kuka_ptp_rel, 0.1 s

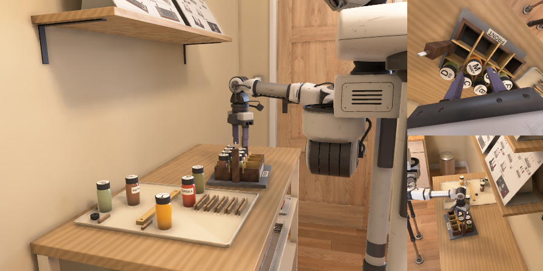R joints 96 103 -85 81 -78 97 -63, 573 -470 134, 0 1 -100, -76 65 0, 52. Torso joints 624. Base. Camera 249 817 422, 34 -92 -19, -94 -34 -4

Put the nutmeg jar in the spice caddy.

PTP_REL {A1 -1.00, A2 0.42, A3 0.32, A4 1.36, A5 0.57, A6 0.02, A7 2.47}
